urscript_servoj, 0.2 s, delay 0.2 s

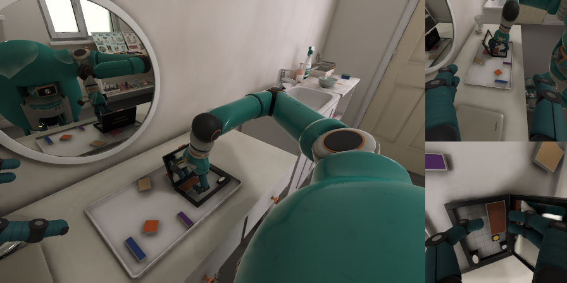R joints 99 72 -63 134 -106 90 -88, 452 -172 816, 29 -3 -96, 95 -13 29, 38, tips 0 -28 130, 12 27 131, -12 27 131. L joints 67 67 11 116 -59 88 -116, 429 169 1056, 7 -84 -54, -100 -3 -8, 126, tips 0 75 145, 12 -74 147, -12 -74 147. Torso joints 345. Base. Camera 125 177 1266, 49 -70 -52, -80 -59 4
servoj([1.7257, 1.2557, -1.1026, 2.3332, -1.8582, 1.5759, -1.5290]) # right
rq_move(179) # right
set_thumb([0.000, -0.028, 0.130]) # right
set_index([0.012, 0.027, 0.131]) # right
set_middle([-0.012, 0.027, 0.131]) # right
servoj([1.1689, 1.1715, 0.1999, 2.0232, -1.0337, 1.5445, -2.0293]) # left
rq_move(0) # left
set_thumb([0.000, 0.075, 0.145]) # left
set_index([0.012, -0.074, 0.147]) # left
set_middle([-0.012, -0.074, 0.147]) # left
set_torso([0.345])
set_base([0.000, 0.000, 0.0000])

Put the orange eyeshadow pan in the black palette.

servoj([1.8005, 0.9846, -1.0857, 2.1306, -1.6696, 1.6885, -1.1201]) # right
rq_move(170) # right
set_thumb([0.000, -0.030, 0.130]) # right
set_index([0.012, 0.029, 0.131]) # right
set_middle([-0.012, 0.029, 0.131]) # right
